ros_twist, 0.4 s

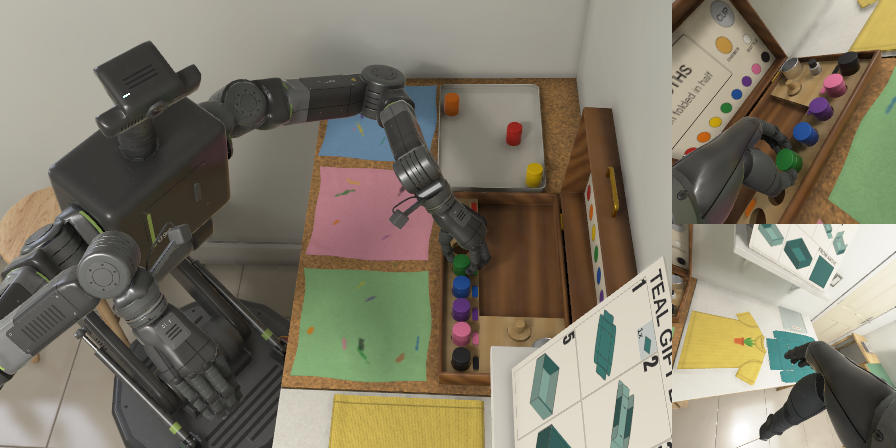R 476 -257 362, 0 0 -100, 100 0 0, 96, tips 15 -12 123, 21 106 124, 4 106 125, -13 107 122, -28 104 102. L 523 321 46, 0 0 -100, -99 -11 0, 27, tips 15 -27 124, 24 -68 125, 6 -69 125, -10 -43 56, -22 -42 51. Base. Camera 1087 -566 1433, -46 45 -77, 77 63 -8

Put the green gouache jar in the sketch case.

right_twist: {linear: {x: 0.000, y: 0.000, z: 0.000}, angular: {x: 0.00, y: 0.00, z: 0.00}}
right_gripper: {position: 0.096}
right_thumb: {thumb_x: 0.000, thumb_y: 0.000, thumb_z: 0.000}
right_index: {index_x: 0.000, index_y: 0.000, index_z: 0.000}
right_middle: {middle_x: 0.000, middle_y: 0.000, middle_z: 0.000}
right_ring: {ring_x: 0.000, ring_y: 0.000, ring_z: 0.000}
right_little: {little_x: 0.000, little_y: 0.000, little_z: 0.000}
left_twist: {linear: {x: 0.000, y: 0.000, z: 0.000}, angular: {x: 0.00, y: 0.00, z: 0.00}}
left_gripper: {position: 0.016}
left_thumb: {thumb_x: -0.003, thumb_y: 0.036, thumb_z: 0.012}
left_index: {index_x: 0.002, index_y: -0.018, index_z: 0.004}
left_middle: {middle_x: 0.001, middle_y: -0.016, middle_z: 0.005}
left_ring: {ring_x: 0.000, ring_y: 0.000, ring_z: 0.000}
left_little: {little_x: 0.000, little_y: 0.000, little_z: 0.000}
cmd_vel: {linear: {x: 0.000, y: 0.000}, angular: {z: 0.000}}
